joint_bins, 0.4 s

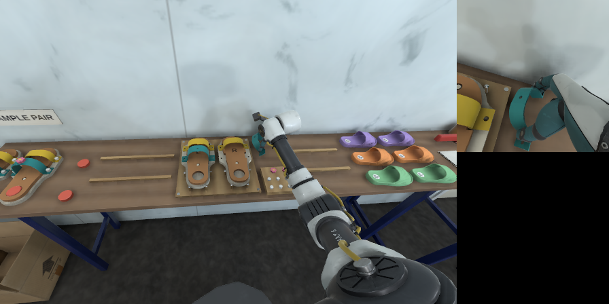R joints 31 36 79 25 -68 35, 582 -508 21, 14 18 -97, 80 -60 0, 79, tips 16 0 125, 24 94 126, 7 95 125, -10 43 56, -22 42 51. Torso joints 272. Base. Head -30 40. Camera 113 -47 583, 60 -38 -71, -49 -87 5

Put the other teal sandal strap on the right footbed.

105 155 128 197 172 138 171 128 128 128 128 128 128 128 128 128 128 128 128 128 128 128 128 128 128 128 128 128
